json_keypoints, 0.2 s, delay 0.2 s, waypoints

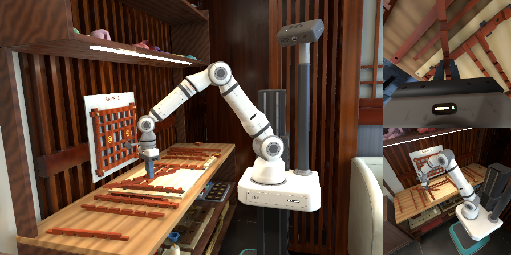R 331 -466 75, 0 0 -100, -56 -83 0, 13. Base. Camera 1335 142 455, -92 -37 -15, -37 93 -5
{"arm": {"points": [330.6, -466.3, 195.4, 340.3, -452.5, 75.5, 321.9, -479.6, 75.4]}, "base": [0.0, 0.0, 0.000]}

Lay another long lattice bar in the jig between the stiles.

{"arm": {"points": [236.6, -465.8, 195.7, 239.3, -456.6, 75.6, 233.4, -475.8, 75.7]}, "base": [-0.2, 0.0, 0.000]}
